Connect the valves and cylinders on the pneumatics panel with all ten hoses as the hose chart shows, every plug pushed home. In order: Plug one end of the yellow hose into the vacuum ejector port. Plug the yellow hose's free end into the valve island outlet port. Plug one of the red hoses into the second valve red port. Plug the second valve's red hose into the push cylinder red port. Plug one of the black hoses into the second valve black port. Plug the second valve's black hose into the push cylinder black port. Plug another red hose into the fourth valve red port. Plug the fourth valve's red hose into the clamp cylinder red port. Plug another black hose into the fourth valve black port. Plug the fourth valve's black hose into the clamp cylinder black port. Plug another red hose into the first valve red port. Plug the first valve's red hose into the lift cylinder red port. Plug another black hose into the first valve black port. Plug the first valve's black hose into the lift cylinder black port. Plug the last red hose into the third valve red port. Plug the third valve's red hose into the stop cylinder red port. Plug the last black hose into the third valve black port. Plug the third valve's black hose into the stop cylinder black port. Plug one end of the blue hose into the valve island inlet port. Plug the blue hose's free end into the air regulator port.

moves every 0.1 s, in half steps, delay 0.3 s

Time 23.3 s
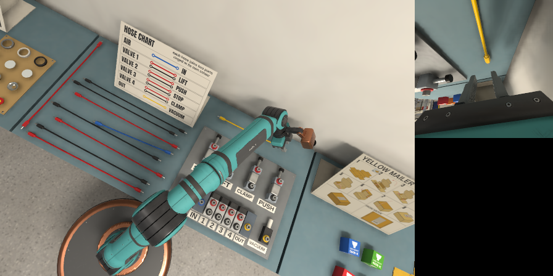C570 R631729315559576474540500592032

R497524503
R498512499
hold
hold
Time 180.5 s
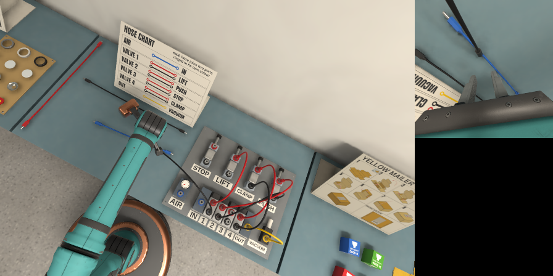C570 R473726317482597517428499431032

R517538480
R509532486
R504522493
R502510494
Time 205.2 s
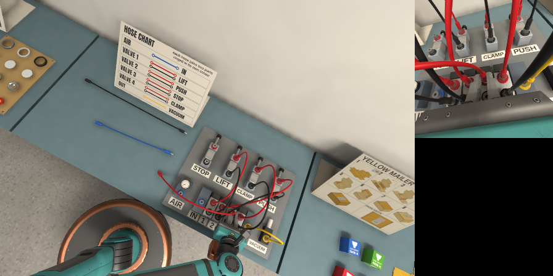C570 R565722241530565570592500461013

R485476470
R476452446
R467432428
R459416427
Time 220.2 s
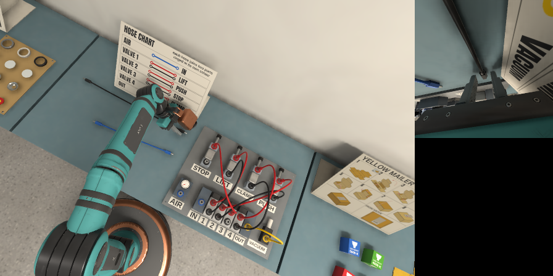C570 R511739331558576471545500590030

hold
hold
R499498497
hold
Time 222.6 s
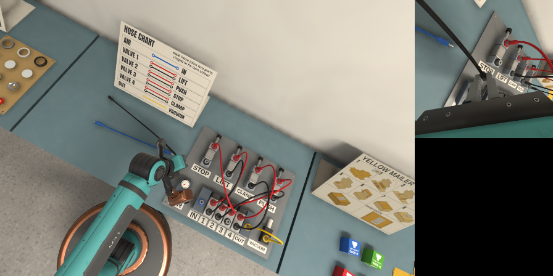C570 R514712281549583528581445521013

R505482434537520523500
R505482441535518522500
R506484443531516521500
R508486444531514521500
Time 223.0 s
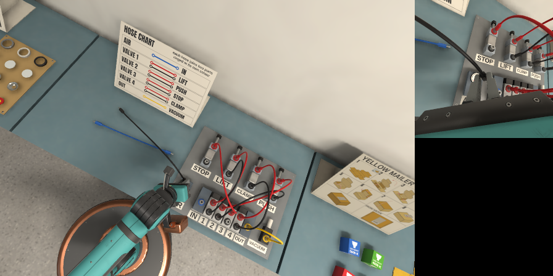C570 R515708268544578544589454494013

R512488445527514521500
R518490447525512521500
R523492449523510520500
R523492449523510520500
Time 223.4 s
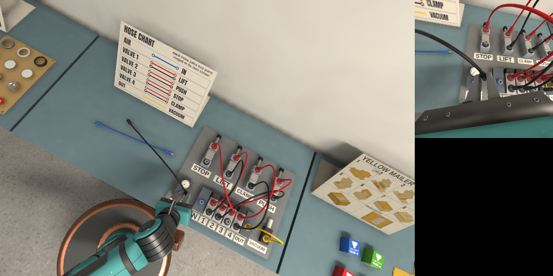C570 R517705255537572558593473474013

R535494446521510520500
R552498439516508516500
R568502434513506513500
R586506432508504509500
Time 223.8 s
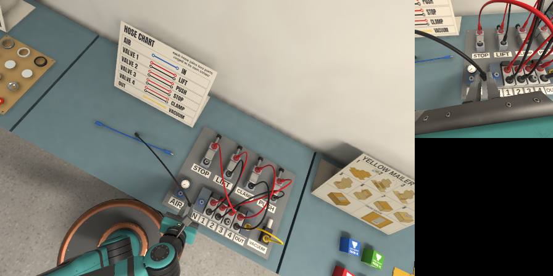C570 R520703247533568566593488466013

R602508428
R612512430
R611512433
R595514454
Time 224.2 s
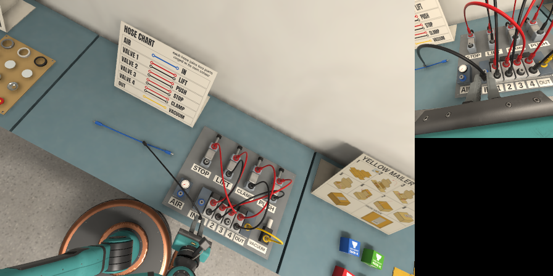C570 R533703234530564571592500461013

R578514482
R555518518
R539524547
R523534552
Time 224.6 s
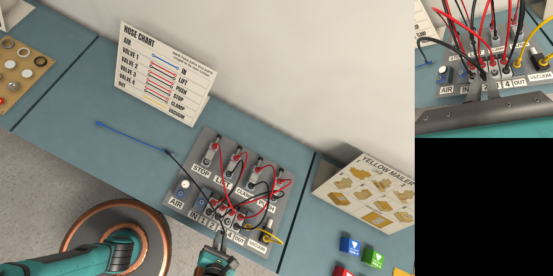C570 R553706223530564571592500461013

R513540538
R504532518
R500516506
hold
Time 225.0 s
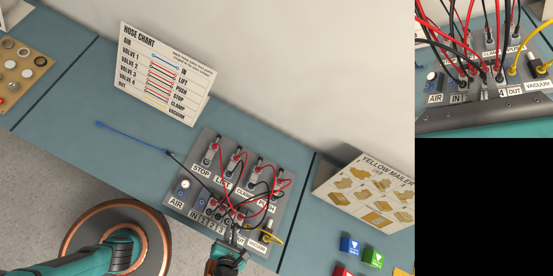C570 R560711231530565570592500461013

hold
hold
hold
R498500499
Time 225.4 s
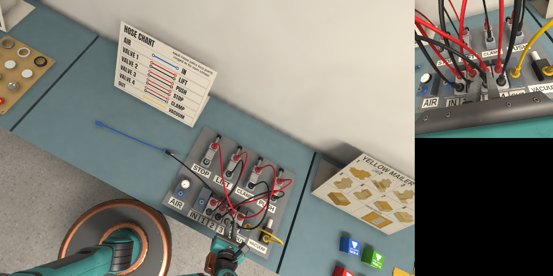C570 R561714232530565570592500461013

R498510499
R498522499
R496528499
R496524499
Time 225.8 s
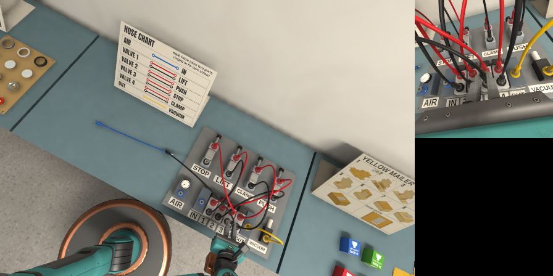C570 R561715232530565570592500461013

R496518499
R498512499
hold
hold
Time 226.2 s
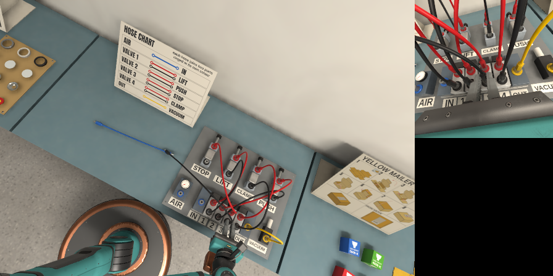C570 R560720232530564570592500461013

hold
R498500499500500500500
hold
hold
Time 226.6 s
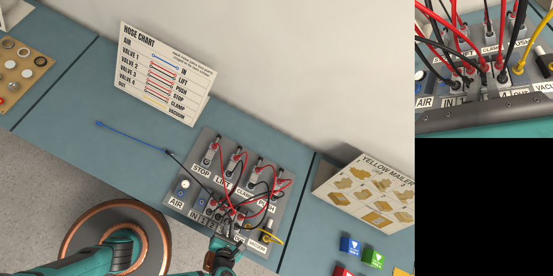C570 R560721232530564570592500461013

R500506500
R500514500497500501500
R500520500495500503500
R500522500
R500522500
hold
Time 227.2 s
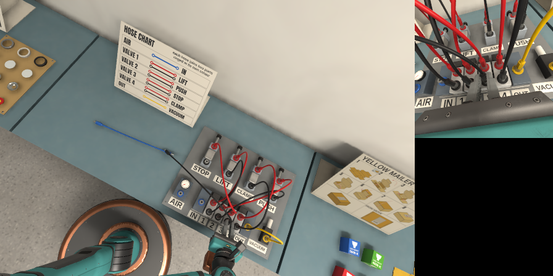C570 R560721232530564571592500461013

R500514500495500503500
hold
hold
R500504500497500501500
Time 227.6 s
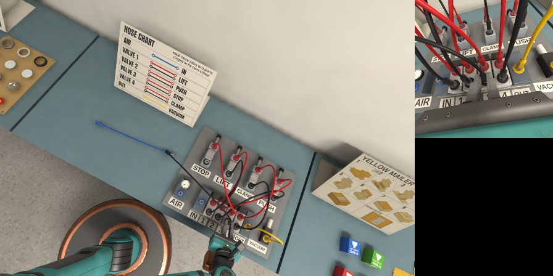C570 R560723232530564571592500461013

R498496499500500500500
R498494499
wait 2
R498496499503500499513
R497496495
R490482480
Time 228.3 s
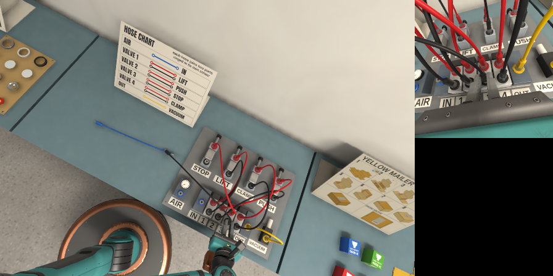C570 R561722232530565570592500461013

R482464460500500500500
R472442438
R465428427
R454422441498498499500
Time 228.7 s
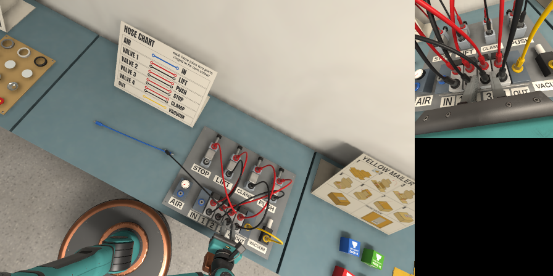C570 R560721230530564571592500461026

R444416467497494495500
R432412503488484485500
R422406531480470472500
R418408551468450458500
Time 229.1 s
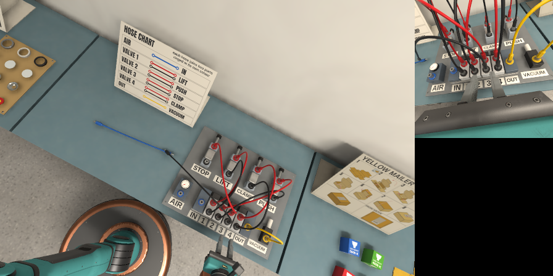C570 R552706219530564571592499462026

R420412558459434444500
R427418556455422439500
R429424555453418438503
R433434556456418441500
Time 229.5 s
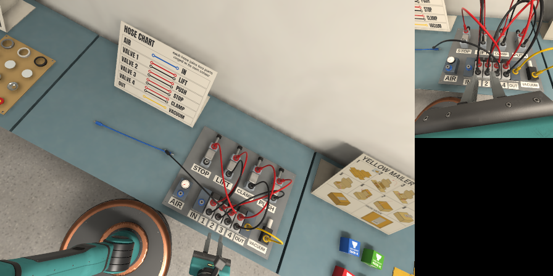C570 R539691225528569567596476485026

R436446559461420447500
R440466560465424455500
R446488562467428460500
R451504564470430463500
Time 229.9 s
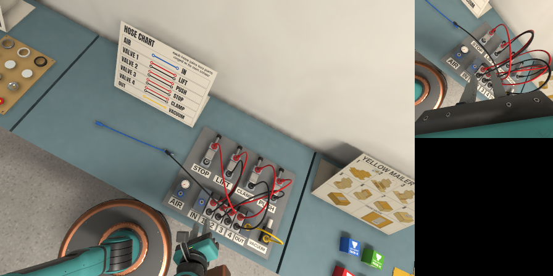C570 R524677237524579557567444549029

R455520565472428463500
R459532566471426465500
R458544568470420465500
R459552573470414465500
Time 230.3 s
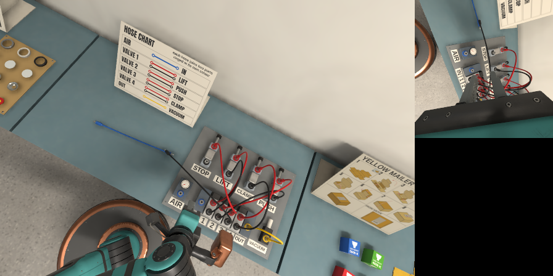C570 R515676249520585549521447582029

R458560577469408467500
R455564580467402466500
R453566584468398468500
R451566585470394471500
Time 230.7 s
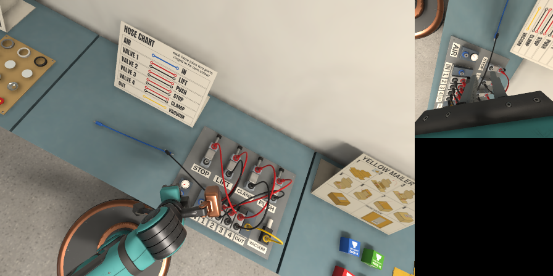C570 R508684260517589542470464588029

R453566585471392473500
R455568586472392476500
R460570590473392480503
R465574594473392485500
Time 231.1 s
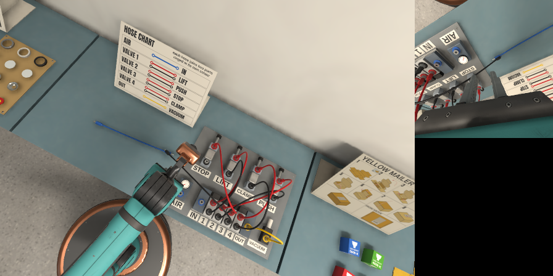C570 R498697278511595530411496546029

R471578600477398488500
R479580602482416492500
R484574598489440496500
R490562581494466498500
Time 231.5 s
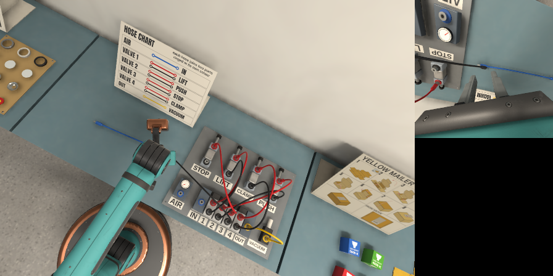C570 R492709292507598520402510485032

R494544557497484501500
R499524529
R501508511
hold
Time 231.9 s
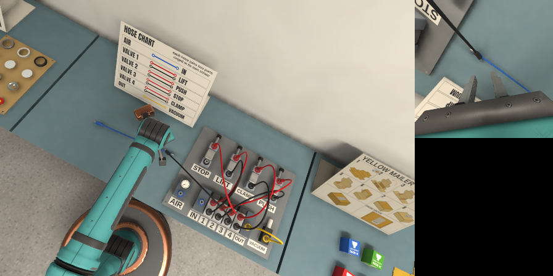C570 R489722311504599514414511450032

hold
R508508488506494508500
R516518478513486517500
R522526465520478528500
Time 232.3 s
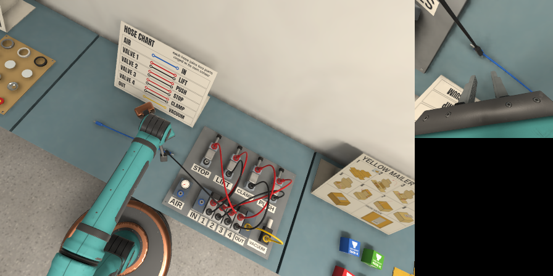C570 R489724312503599515414510449032

R525528464525474532500
R523534468520480523500
R520540473511490512500
R512538483
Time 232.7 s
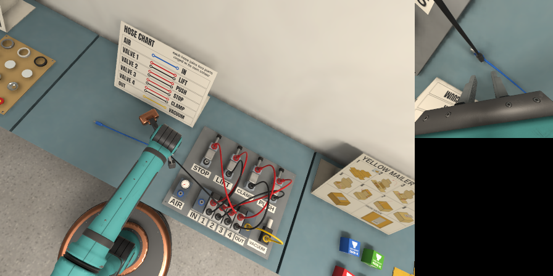C570 R493728307486596524420504440032

R506528489
R501514496
R499506497500500500467
hold
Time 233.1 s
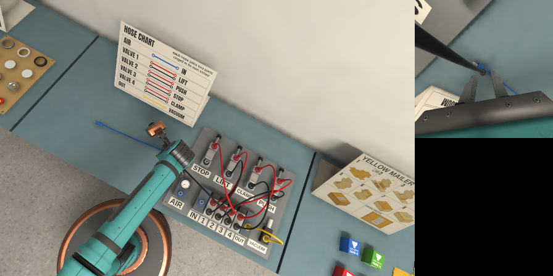C570 R496735304480594528423502437032

hold
hold
hold
hold
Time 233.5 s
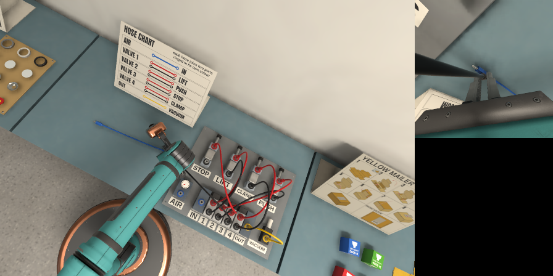C570 R496736304480594528423502437013

R501472496
R506444496501500498500
R521414488496498492500
R536404480489492482500
R548414476478484465500
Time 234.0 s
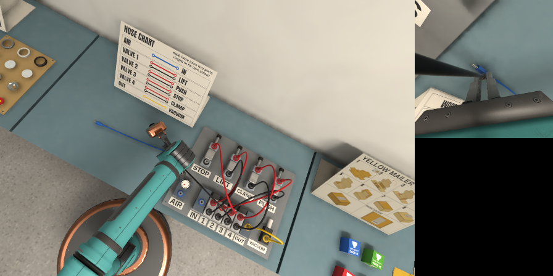C570 R496733304480594528423502437013

R552432475468478449500
R557450475460474443500
R561460474454472441500
R563470475451472444500
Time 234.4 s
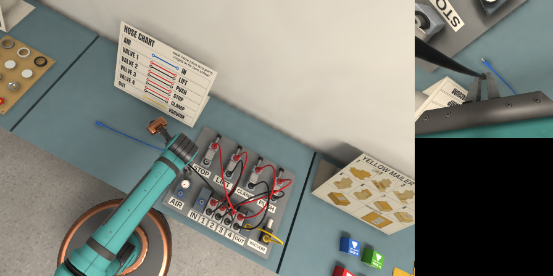C570 R504716300496599516430509430013

R566474478449472445500
R578478480452476453500
R590482482458480463500
R597500488474488477500
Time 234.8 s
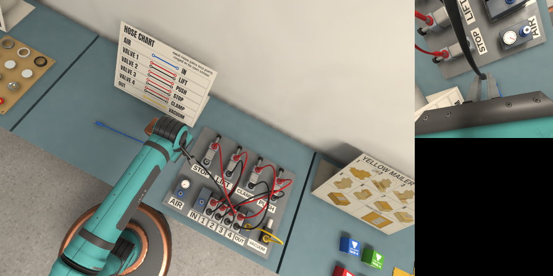C570 R514711296527596493445510417013

R592520495
R569534495
R542538493499500497500
R517526493
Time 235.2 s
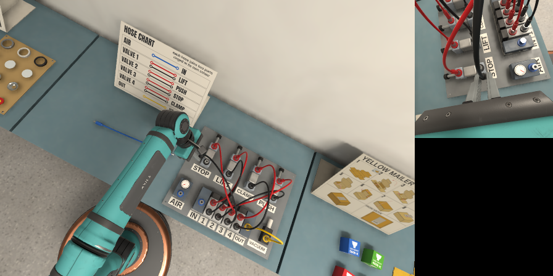C570 R530709294548585477456501410013

hold
hold
hold
R500510500
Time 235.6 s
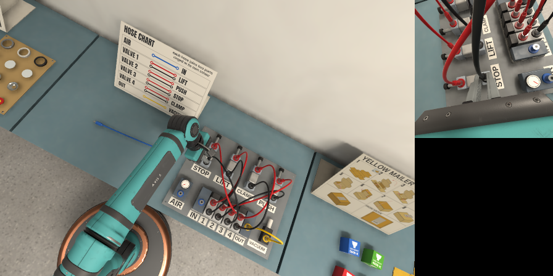C570 R538715293549584476456500410013

R500522500499500502500
R500528500
R501526498
R501518498
R499512497
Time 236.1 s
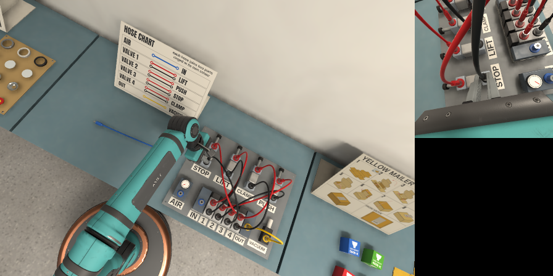C570 R538718293549584476456500410013

hold
hold
hold
R501510498
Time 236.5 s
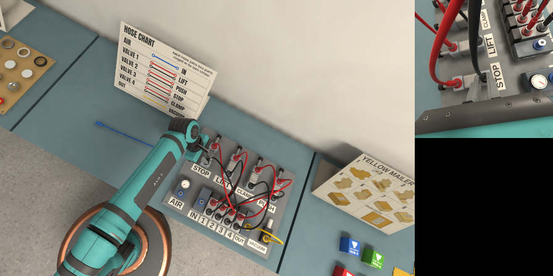C570 R538721293549584476456500410013

R501518498501500503500
R501524498
R501524498503500503500
hold
R501516498
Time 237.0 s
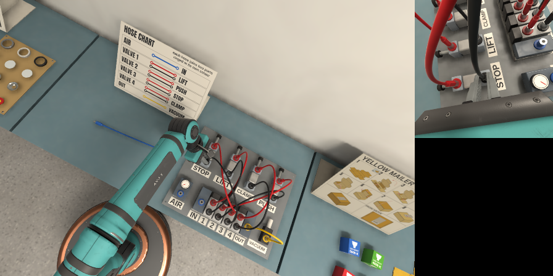C570 R538722293549584476456500410013

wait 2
R501504498499500502500
R499496497498500499500
R499494497
hold
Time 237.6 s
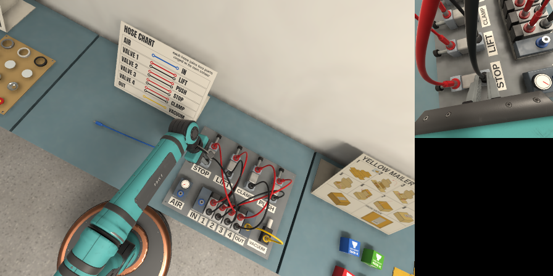C570 R538724293549584477456501410013

hold
R499498497500500500514
R498496499
R485476506
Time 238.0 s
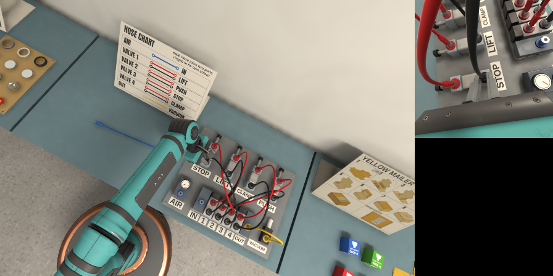C570 R538724293548584476456500410013

R472452514
R458436518
R454436518503504499500
R449460519511520493500
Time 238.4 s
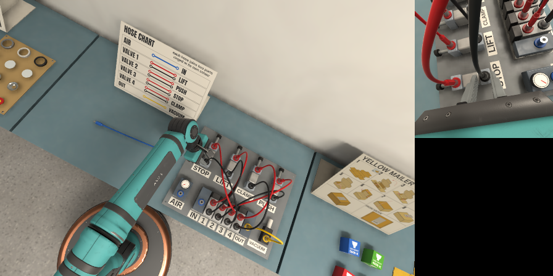C570 R537721294548584476456500410027

R446484518524542485500
R451506515539564477500
R458514513549580472500
R465516510557590468500
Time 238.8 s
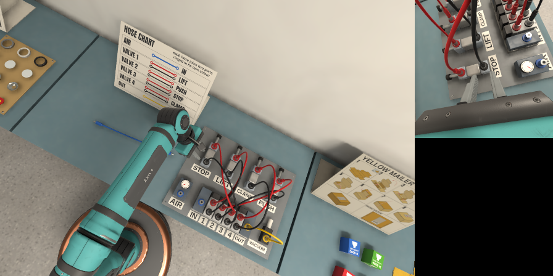C570 R527712298549584476446508416027

R468516508559592469500
R468514506561592468500
R468512506561592468503
R468512506561592468500
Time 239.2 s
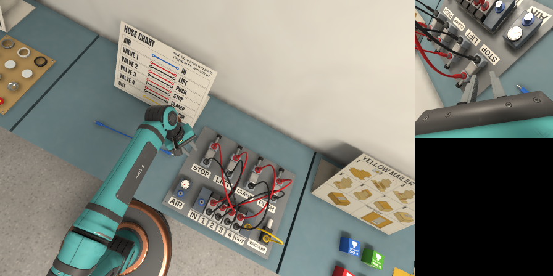C570 R520715300552582476419539456027

R468514506561590468500
R467514504563588468500
R468512502563588468500
R466512501565588469500
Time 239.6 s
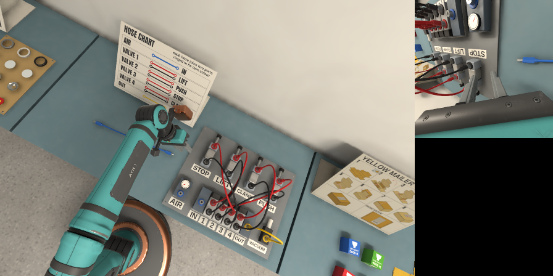C570 R515717302554581477424559526030

R466514501565588469500
R463514503565588469500
R461514502564588471500
R459516503559578473500
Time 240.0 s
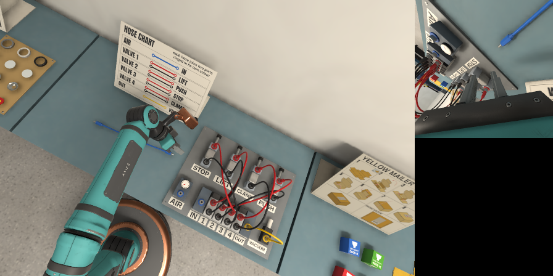C570 R509720303558579478467547582030

R457520503547560480500
R461516504530538487500
R476510503515520494500
hold
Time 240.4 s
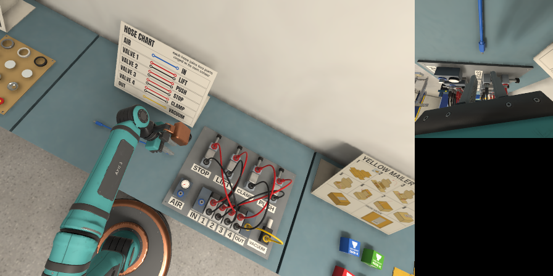C570 R501723303560577478523510597030

hold
hold
R499518496500498500500
R499542496500496500500
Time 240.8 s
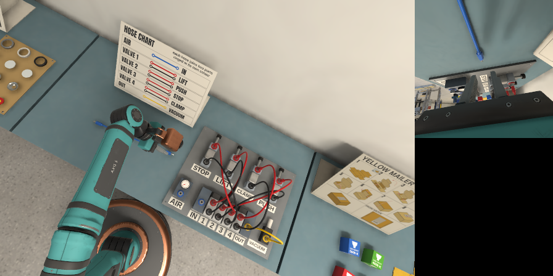C570 R497725304560576478535500594030

R499560496
R501560498
R501550496
R501536498
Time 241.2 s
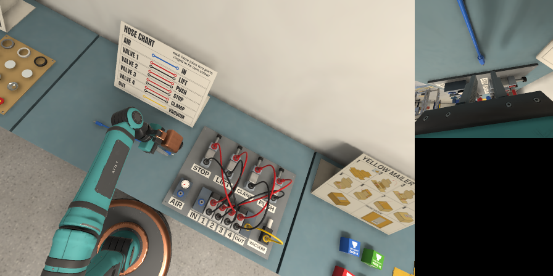C570 R497732304561576478533500594030

R499518497
hold
hold
R501498498502498501470
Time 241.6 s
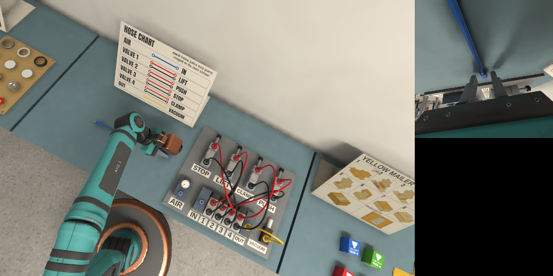C570 R497740304561576478533500594030

hold
R501498498500500500500
R499498497
hold
